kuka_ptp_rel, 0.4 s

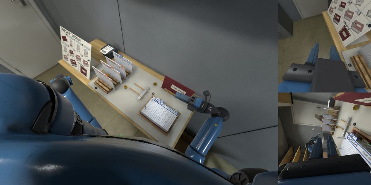R joints 20 -5 119 -96 95 6, 442 -111 204, 31 94 -12, 26 -21 -94, 17. L joints 55 0 135 0 -80 -15, 349 601 204, 47 67 -58, 70 -68 -21, 36. Torso joints 652. Base. Head 17 60. Camera 94 19 742, 48 14 -86, 29 -96 0

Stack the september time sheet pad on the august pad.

R: PTP_REL {A1 -19.77, A2 9.17, A3 -5.60, A4 -11.44, A5 -16.31, A6 -17.72}
L: PTP_REL {A1 0.05, A2 -0.02, A3 0.03, A4 0.05, A5 0.00, A6 -0.03}
